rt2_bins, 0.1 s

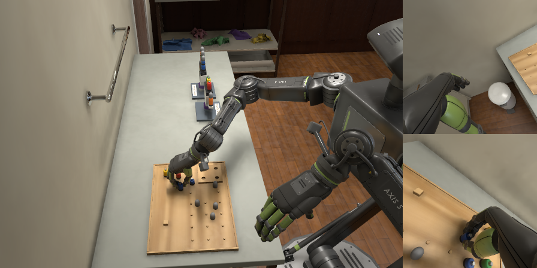R 590 -235 37, 0 -1 -100, 95 -32 1, 9, tips 14 35 124, 24 60 126, 6 59 124, -10 41 57, -22 41 52. L 456 224 336, 0 0 -100, -100 0 0, 96, tips 15 12 123, 21 -106 124, 4 -106 125, -13 -107 122, -28 -104 102. Base. Camera 758 646 949, -21 -76 -61, -96 28 -1

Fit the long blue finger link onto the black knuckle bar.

0 128 128 128 128 128 128 255 129 129 128 128 128 128 127 127 128 128 128 128 128 128 128 128 128 128 128 128 128 0 128 128 128 128 128 128 128 128 128 128 128 128 128 128 128 128 128 128
